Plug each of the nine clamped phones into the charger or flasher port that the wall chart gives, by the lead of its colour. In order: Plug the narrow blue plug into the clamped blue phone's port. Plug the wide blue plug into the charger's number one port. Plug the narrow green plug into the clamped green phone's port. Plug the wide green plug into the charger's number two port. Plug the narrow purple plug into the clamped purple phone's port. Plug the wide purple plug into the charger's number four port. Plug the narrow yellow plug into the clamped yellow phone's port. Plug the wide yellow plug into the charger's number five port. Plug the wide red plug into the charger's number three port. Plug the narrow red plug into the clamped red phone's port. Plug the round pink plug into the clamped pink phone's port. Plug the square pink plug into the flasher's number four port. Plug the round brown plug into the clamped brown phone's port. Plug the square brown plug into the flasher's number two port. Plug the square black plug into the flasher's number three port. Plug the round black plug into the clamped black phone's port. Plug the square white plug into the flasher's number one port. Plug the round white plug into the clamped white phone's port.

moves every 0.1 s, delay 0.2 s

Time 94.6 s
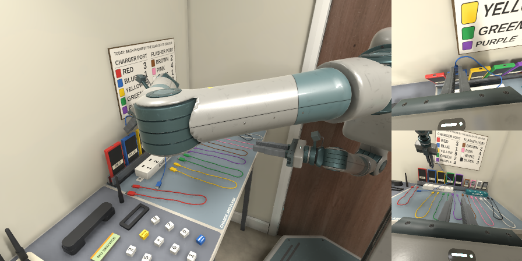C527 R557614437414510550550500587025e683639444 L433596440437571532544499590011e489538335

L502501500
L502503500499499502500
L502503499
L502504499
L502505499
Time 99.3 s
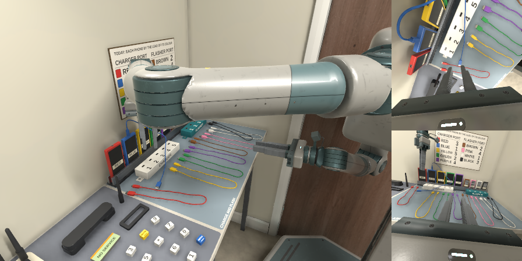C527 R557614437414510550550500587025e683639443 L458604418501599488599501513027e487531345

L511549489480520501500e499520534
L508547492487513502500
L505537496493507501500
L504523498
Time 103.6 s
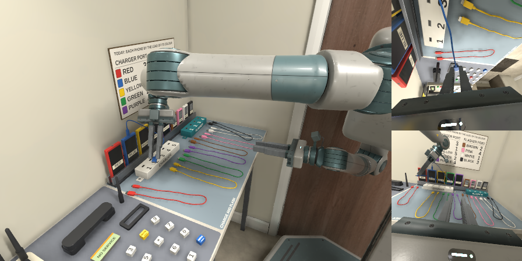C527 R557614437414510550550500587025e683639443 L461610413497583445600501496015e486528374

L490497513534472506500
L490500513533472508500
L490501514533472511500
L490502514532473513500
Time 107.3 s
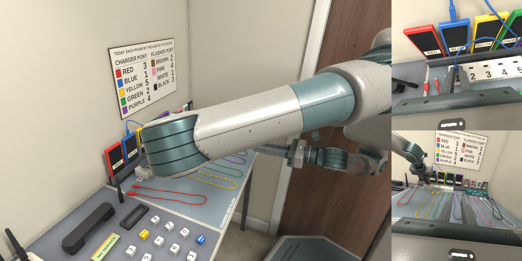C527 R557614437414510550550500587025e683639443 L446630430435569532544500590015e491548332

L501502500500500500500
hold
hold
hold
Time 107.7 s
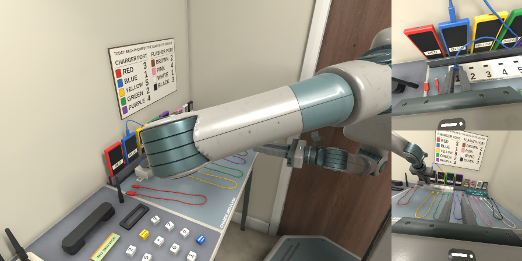C527 R557614437414510550550500587025e683639443 L446630430434568531544501590015e491549332

L501499500
L501497500500501500500
L501496500
hold
hold
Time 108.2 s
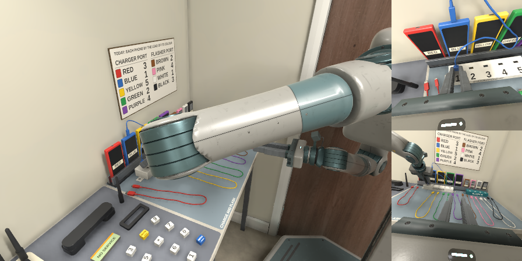C527 R557614437414510550550500587025e683639443 L446630430434568532544500590015e491548332

L501496500500500501512
hold
hold
L504497498
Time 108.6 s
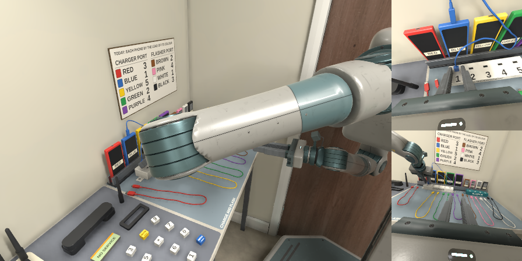C527 R557614437414510550550500587025e683639443 L446629430434568532544500590027e491548331

L508494497
L515487493
L521480490
L523473489
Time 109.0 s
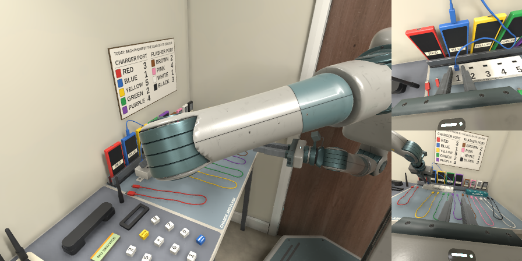C527 R557614437414510550550500587025e683639443 L447628429434568532544501590027e492548331

L523468490500501499500e504486484
L519463494499505498500e504479482
L515462498498511496500e506477479
L513470503495520493500
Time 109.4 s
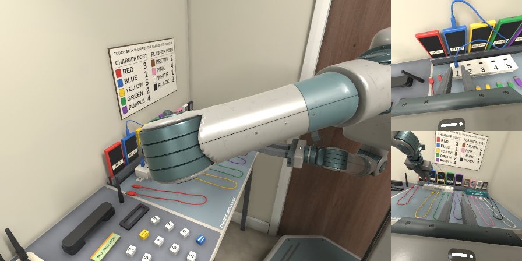C527 R557614437414510550550500587025e683639443 L454620426435568532545500589027e493545326

L513481507493528491500
L515490509491535490500
L515494511490538490500e503483491
L515495512489539490500e498483501
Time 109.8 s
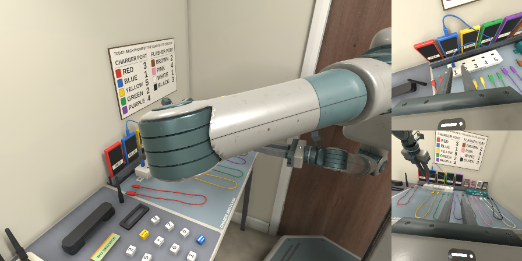C527 R557614437414510550550500587025e683639443 L458612427448575541563501578027e495538319

L515496513488540491500e493484512
L515496514486541493500
L515495514485542495500
L516495514484543496500
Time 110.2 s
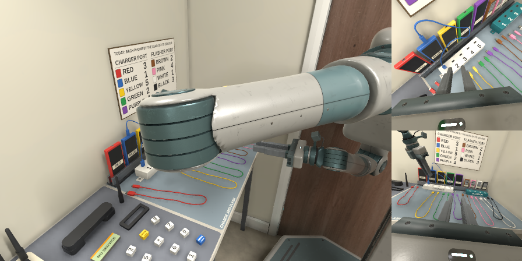C527 R557614437414510550550500587025e683639443 L462611431476585547589501545027e495533318

L516496514484543498500
L516496515483544500500
L516497515483544502500e487489555
L516496516484543504500
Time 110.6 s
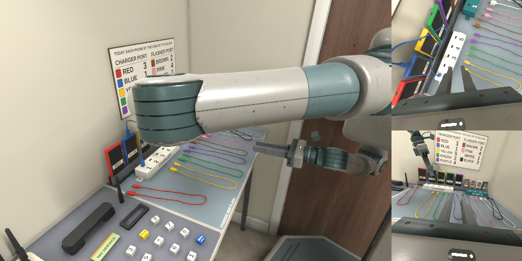C527 R557614437414510550550500587025e683639443 L466610435499593537600501500027e491530329

L515497516484543506500
L515496516485543508500
L515497517486543510500
L516497517487543512500
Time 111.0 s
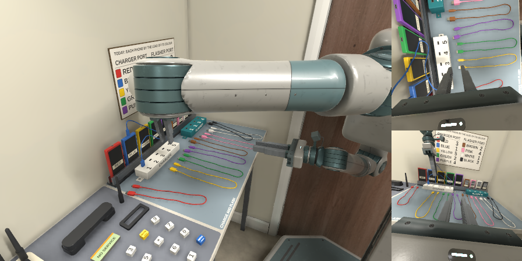C527 R557614437414510550550500587025e683640443 L471610440509598518588501453027e487527346

L516497518489542513500e500488545
L516497518490542515500
L516497519492542515500
L517497519494543516500
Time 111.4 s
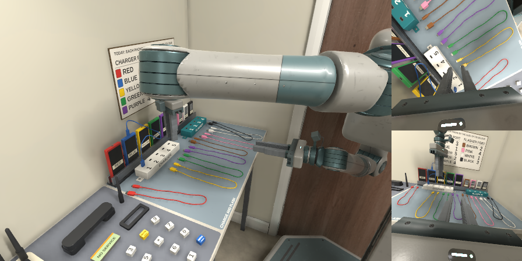C527 R557614437414510550550500587025e683639443 L475609446501600501557501418027e486524361

L518497519496543516500
L518498519498543517500
L519500519500542517500e502494512
L519508518502541517500
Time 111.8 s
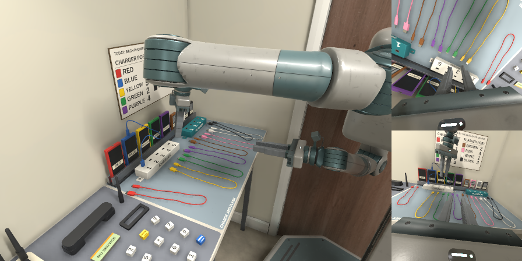C527 R557614437414510550550500587025e683639443 L480609452483598498513501401027e486521371

L519519517503539515500
L517532514503533512500
L514542511503525509500
L509541507503516506500
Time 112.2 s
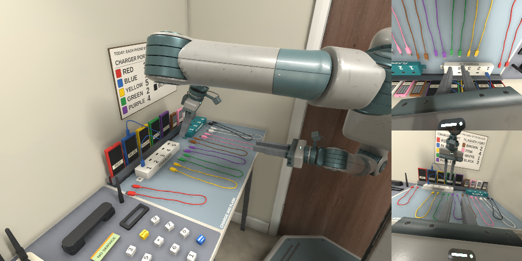C527 R557614437414510550550500587025e683639443 L485612458467594511469500405027e487520373

L506534504502509503500
L503521501
hold
hold
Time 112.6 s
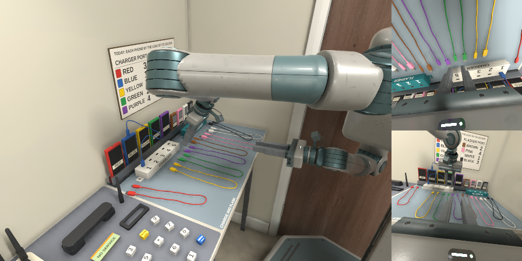C527 R557614437414510550550500587025e683639443 L488625460464591520452500412027e486528374

hold
L502499500
hold
L501499500501500501496
L501502501502500504500
L500505501504499508500
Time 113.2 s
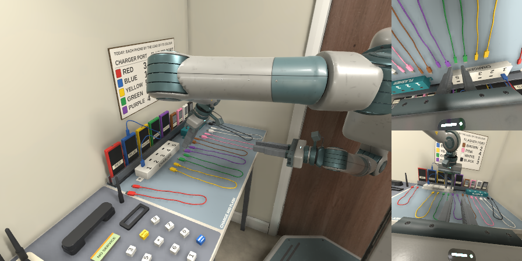C527 R557614437414510550550500587025e683639443 L488626460464591520451500413027e486529374

L499511502508498514500
L498515502511498520500e502526511
L499518503512498522500e503534513
L500517503511499520500e504533514
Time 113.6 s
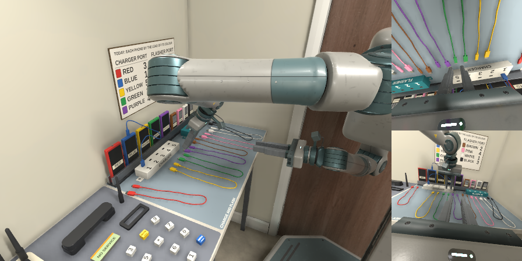C527 R557614437414510550550500587025e683639443 L487628460457588523452500412023e486532375

L501515502509499514500
L501514501
L501513500
L501513500501500502500
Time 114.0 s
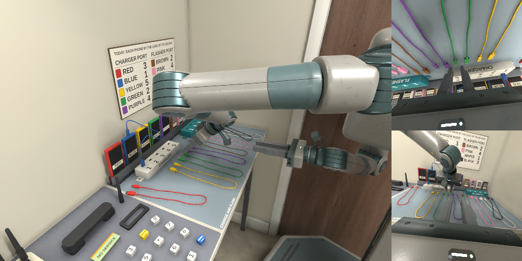C527 R557614437414510550550500587025e683639443 L487634461440573531453500411023e487542379

L501510500
L501507500
hold
hold
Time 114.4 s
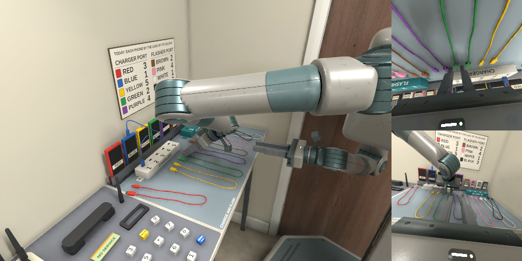C527 R557614437414510550550500587025e683639443 L487638461437570533454500411023e488547380

hold
L502499500500500500477
hold
hold
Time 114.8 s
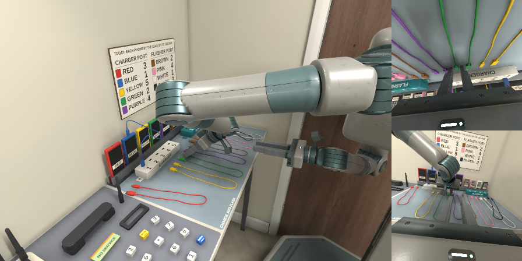C527 R557614437414510550550500587025e683639443 L487640461437570533454500411023e488547380

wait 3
L501498500
L501495500
L501491500
L501481500
L501472500
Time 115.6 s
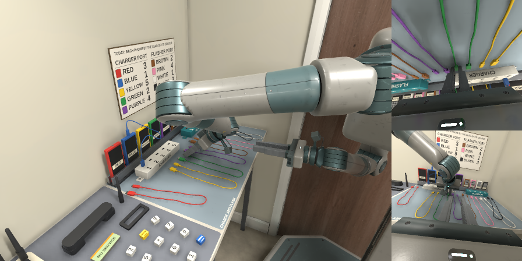C527 R557614437414510550550500587025e683639443 L487639461437570533454500411011e488547380

L501461500
L501454500
L501446500e496465491
Re499500500 L501440500e497460491
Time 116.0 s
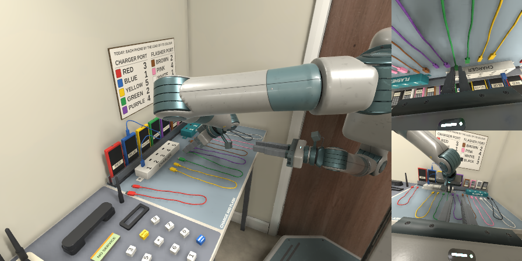C527 R557614437414510550550500587025e683639443 L487632461437570533454500411011e487543379

L501433500
L501428500500498500500
L499427501499494499500
L496429501499489499500
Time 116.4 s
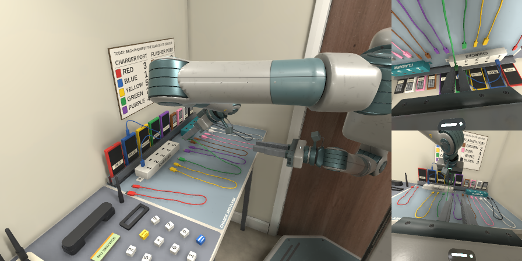C527 R557614437414510550550500587025e683639443 L487615461437570533454500411011e486531375

L492439503499481498500
L490452504499473497500e509471532
L488468505499466496500e511479543
L487481505499463496500
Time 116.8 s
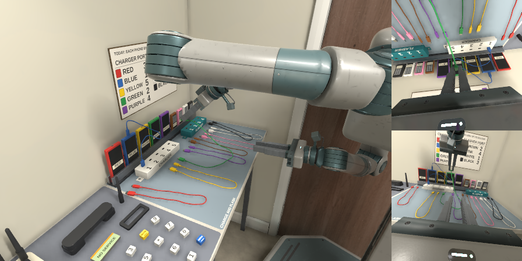C527 R557614437414510550550500587025e683639443 L485592461435571527462501407011e487518375

L486492504499461495500
L486497504500461494500e512499542
L486499503501461493500e514494540
L487499504502461492500e515490537
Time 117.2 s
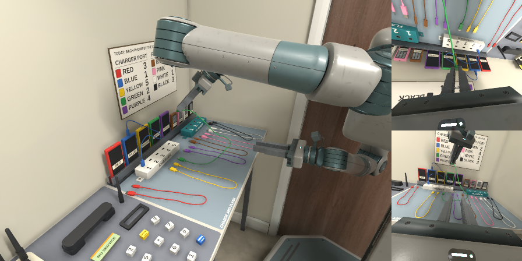C527 R557614437414510550550500587025e683639443 L481585463434575500500501400011e490513388

L488498504503461492500e515489533
L488498505505461491500e512496527
L488499505507461491500e509503521
L487500504509461490500
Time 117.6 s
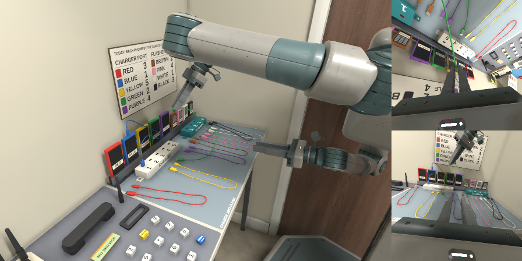C527 R557614437414510550550500587025e683639443 L476585464446580474543500409011e495511400

L488500504512462490500
L489500504514462490500
L490501504516462491500
L490501504518461492500
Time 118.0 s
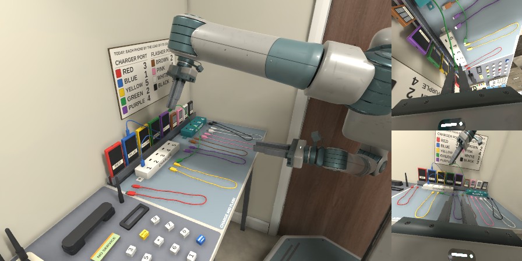C527 R557614437414510550550500587025e683639443 L471585466470588463577500436011e497512406

L491501504520461494500
L491501504523461496500
L492501505525461498500
L493501505527461500500
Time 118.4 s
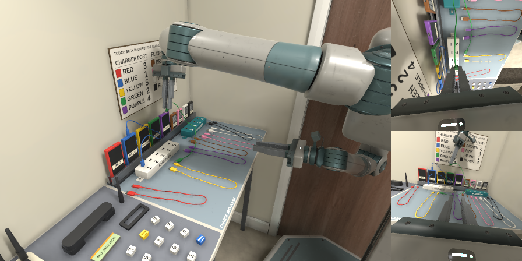C527 R557614437414510550550500587025e683639443 L468586467493596473596500474011e495516403

L492501507528461502500
L490501509529461505500
L487501510529461509500
L486501511529461513500
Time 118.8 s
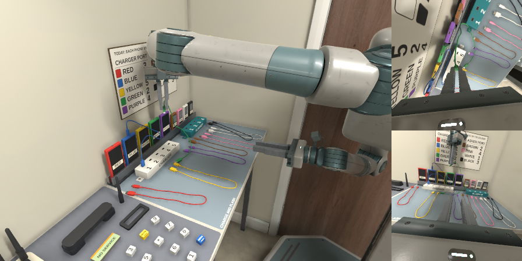C527 R557614437414510550550500587025e683639443 L465587469499600499599501517011e489518387

L487501512528462516500e494514459
L487501512527462519500
L488502512524464521500
L488502512521465523500
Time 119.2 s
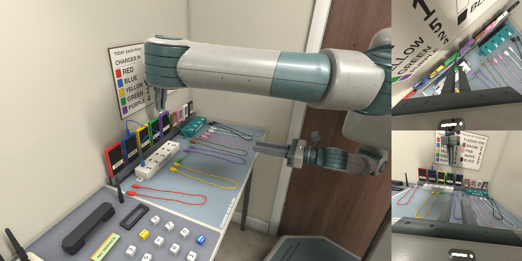C527 R557614437414510550550500587025e683639443 L460588472480595525582502557011e486522371

L489504511517471520500
L491507510512478517500
L491511507508486511500
L493516505
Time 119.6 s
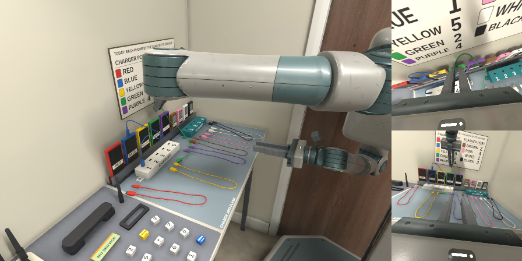C527 R557614437414510550550500587025e683639443 L455589475448579532554501584011e486527369

L494516503
L497514502
L498508501
hold
